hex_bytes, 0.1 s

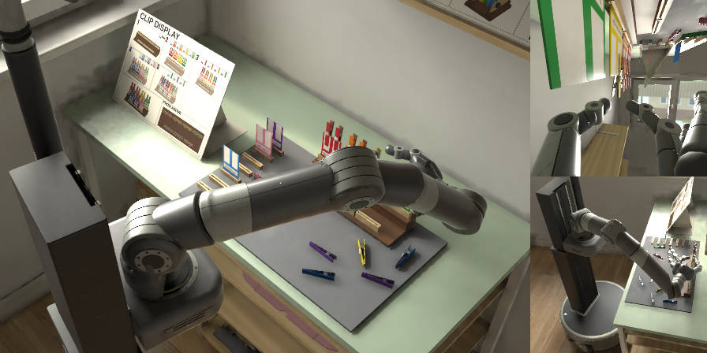R 295 1159 1281, -51 15 85, -86 -7 -50, 24, tips 0 -25 176, 30 121 159, 0 22 178, -30 121 160. Base. Camera 1361, 0 69 72, 100 0 0

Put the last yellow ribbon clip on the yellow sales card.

80E83A7C88078D6854D76800800800800800800800800800800800800800800800
